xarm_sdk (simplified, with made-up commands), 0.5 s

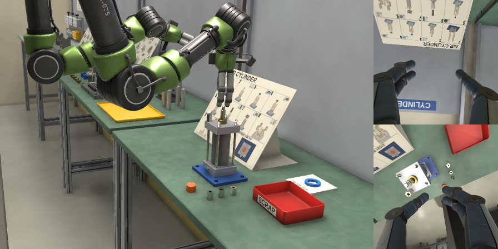R 539 -51 266, -1 0 -100, -36 -93 1, 26, tips 0 -22 145, 12 21 146, -12 20 147. L 618 278 373, 92 0 -40, 0 100 1, 80, tips 0 49 146, 12 -48 147, -12 -48 147. Base. Camera -93 -1102 569, 42 85 -30, 90 -43 4
right.set_servo_cartesian([538.6, -51.0, 266.2, 179.7, 0.3, -21.1])
right.set_gripper_position(173)
right.move_thumb(0.0, -22.2, 145.3)
right.move_index(11.5, 20.7, 146.4)
right.move_middle(-11.5, 20.5, 146.8)
left.set_servo_cartesian([618.0, 278.2, 372.9, 178.8, 66.4, 178.8])
left.set_gripper_position(536)
left.move_thumb(0.0, 48.9, 145.8)
left.move_index(11.5, -47.8, 147.0)
left.move_middle(-11.5, -47.8, 147.0)
base.move(0.0, 0.0, 0.0)

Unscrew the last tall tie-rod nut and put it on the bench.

right.set_servo_cartesian([547.7, 33.8, 238.6, 180.0, 0.0, -37.7])
right.set_gripper_position(175)
right.move_thumb(0.0, -22.4, 146.1)
right.move_index(11.5, 21.5, 146.9)
right.move_middle(-11.5, 20.8, 146.9)
left.set_servo_cartesian([616.5, 278.7, 373.4, 178.9, 66.5, 178.9])
left.set_gripper_position(539)
left.move_thumb(0.0, 49.0, 146.1)
left.move_index(11.5, -48.1, 147.0)
left.move_middle(-11.5, -48.1, 147.0)
base.move(-0.1, -0.1, 0.0)
